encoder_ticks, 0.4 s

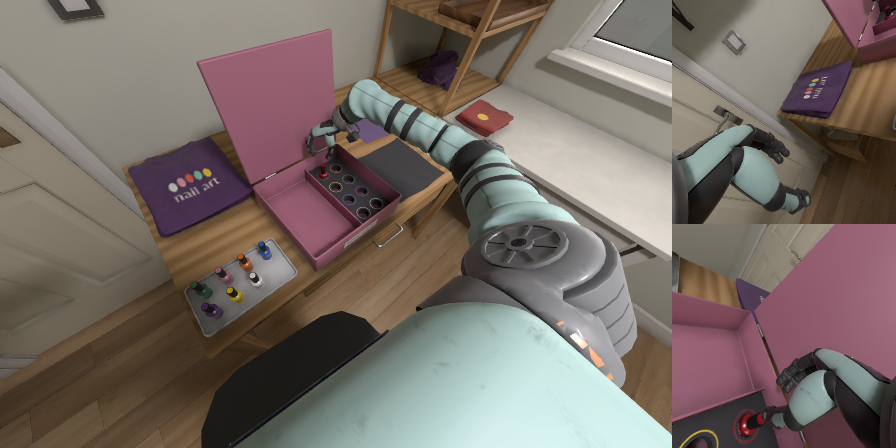R joints 48 60 -34 80 106 -70 -5, 577 -303 135, -2 5 -100, 74 67 2, 29, tips 12 18 105, 18 60 105, 3 60 105. L joints 14 92 -3 121 99 -68 42, 438 361 243, 0 0 -100, -97 26 0, 46, tips 13 -9 105, 17 -69 106, 4 -68 106. Torso joints 258. Base. Head -32 52. Camera 112 -39 590, 43 -32 -84, -52 -85 6
2592,2727,1658,2957,3257,1256,1986,29,12,18,105,18,60,105,3,60,105,2202,3100,2018,3427,3172,1275,2530,46,13,-9,105,17,-69,106,4,-68,106,258,0,0,2048,1686,2642

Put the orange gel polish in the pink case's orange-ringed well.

2593,2741,1616,3144,3161,1273,2175,33,12,16,105,18,63,105,3,63,105,2203,3100,2018,3427,3172,1275,2530,46,12,-10,105,17,-68,106,4,-69,105,258,0,0,2048,1686,2642
